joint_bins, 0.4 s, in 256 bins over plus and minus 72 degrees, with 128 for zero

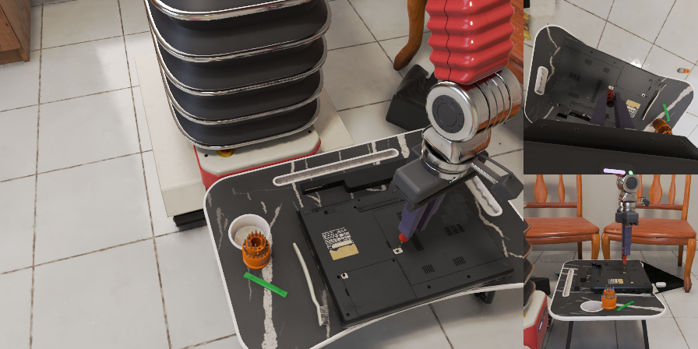R joints -14 88 64 1 28 0, 627 150 386, 0 1 -100, 23 -97 -1, 16. Camera 922 -190 1023, -58 17 -79, 29 96 -1

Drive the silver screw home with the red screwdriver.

128 129 127 127 128 93 13
